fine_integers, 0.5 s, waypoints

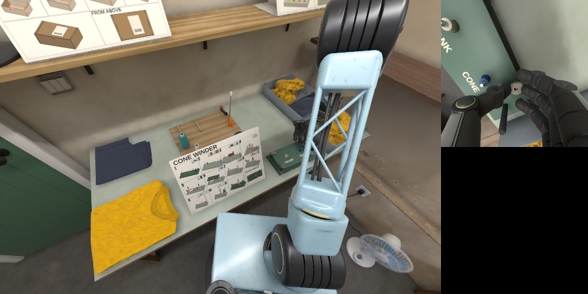R 640 -204 861, 1 1 -100, 100 3 1, 17, tips 0 -18 175, 30 12 176, 0 22 179, -30 13 176. Base. Camera 13 210 1596, 59 5 -81, 9 -100 0
64014,-20404,86150,21813,22525,237,1685,0,-1767,17457,3034,1218,17579,0,2248,17875,-3034,1311,17564,0,0,0

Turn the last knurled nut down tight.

64149,-20261,85945,29855,9350,48,187,0,-1189,17280,3034,1272,17599,0,936,17440,-3034,1366,17583,6,-1,2
